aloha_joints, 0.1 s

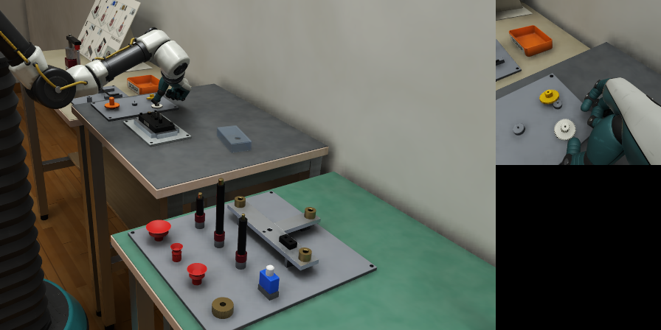R joints 25 9 84 45 -81 -10, 539 -155 22, -19 44 -88, 92 39 0, 25, tips 16 19 107, 17 75 108, 6 44 74, -10 40 66, -22 39 60. Torso joints 433. Base. Camera -303 -1439 567, 61 65 -44, 74 -67 5
[0.440, 0.154, 1.460, 0.789, -1.422, -0.182, 0.26, 0.016, 0.019, 0.107, 0.017, 0.075, 0.108, 0.006, 0.044, 0.074, -0.010, 0.040, 0.066, -0.022, 0.039, 0.060, 0.433, 0.000, 0.000, 0.000]

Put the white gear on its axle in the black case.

[0.418, 0.126, 1.462, 0.760, -1.400, -0.184, 0.26, 0.016, 0.019, 0.106, 0.017, 0.075, 0.108, 0.006, 0.044, 0.075, -0.010, 0.041, 0.066, -0.021, 0.039, 0.059, 0.433, 0.000, 0.000, 0.000]
